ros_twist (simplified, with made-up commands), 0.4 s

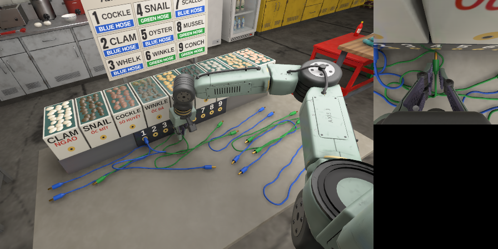R 753 44 47, 25 0 -97, 0 -100 0, 14. Base. Camera 213 266 608, 68 -31 -67, -47 -88 -6

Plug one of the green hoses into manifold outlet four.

twist: {linear: {x: 0.050, y: -0.001, z: 0.000}, angular: {x: 0.00, y: 0.00, z: 0.00}}
gripper: {position: 0.000}
cmd_vel: {linear: {x: 0.000, y: 0.000}, angular: {z: 0.000}}
